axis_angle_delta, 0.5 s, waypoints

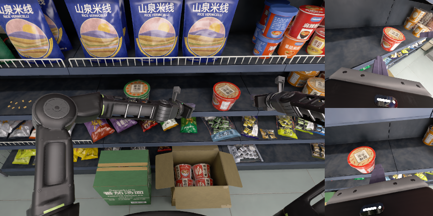R 640 -455 166, 77 -3 -64, 7 -99 13, 0. L 630 -163 120, 59 -59 -56, -67 -74 8, 0. Camera 52 -3 755, 67 -2 -74, -2 -100 0

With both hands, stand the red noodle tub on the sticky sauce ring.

right position: 1.1 -1.3 -8.9; rotation: 0.83 -0.55 0.11 18.6; gripper: 0.0
left position: 3.6 -9.5 -4.4; rotation: -0.33 -0.19 0.92 15.8
